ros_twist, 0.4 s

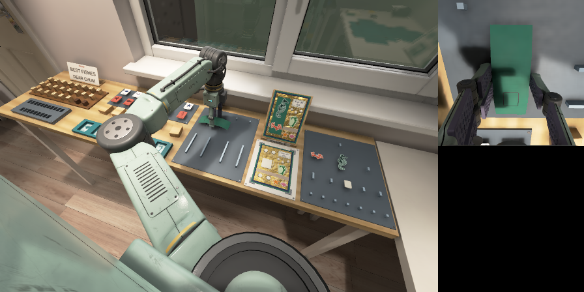R 725 320 30, 0 0 -100, -99 -15 0, 48. Base. Camera 224 36 546, 56 30 -77, 46 -89 0

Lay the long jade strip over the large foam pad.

twist: {linear: {x: -0.035, y: -0.098, z: 0.085}, angular: {x: 0.00, y: 0.00, z: -0.57}}
gripper: {position: 0.046}
cmd_vel: {linear: {x: 0.000, y: 0.000}, angular: {z: 0.000}}
